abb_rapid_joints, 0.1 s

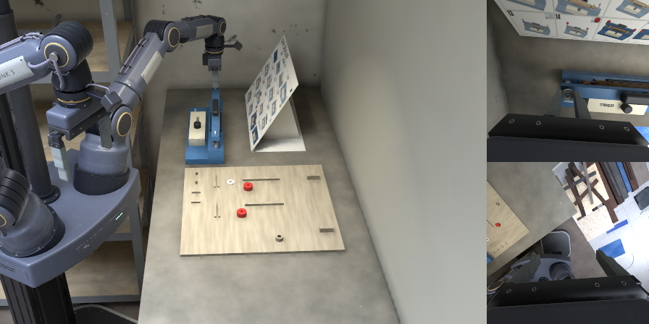R joints -19 8 3 64 -21 115 14, 380 -230 521, 0 0 -100, 0 -100 0, 110. L joints 92 46 7 37 -6 77 -59, 68 815 139, 0 0 -100, 47 -88 0, 23. Torso joints 593. Base. Camera 1055 -919 1138, -37 74 -56, 89 45 0
T_ROB_R: MoveAbsJ [-19.1,8.0,3.0,63.8,-20.9,114.6,14.4], vmax, fine, tool0;
T_ROB_R: g_MoveTo 110.0;
T_ROB_L: MoveAbsJ [91.7,45.7,7.0,37.3,-5.8,77.0,-59.2], vmax, fine, tool0;
T_ROB_L: g_MoveTo 22.9;
Set_torso [593.2];
Set_base [0.0,0.0,0.0];

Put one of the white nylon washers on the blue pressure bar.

T_ROB_L: MoveAbsJ [91.7,46.1,7.0,37.5,-5.8,76.4,-59.2], vmax, fine, tool0;
T_ROB_L: g_MoveTo 14.8;
Set_base [0.1,0.1,0.0];
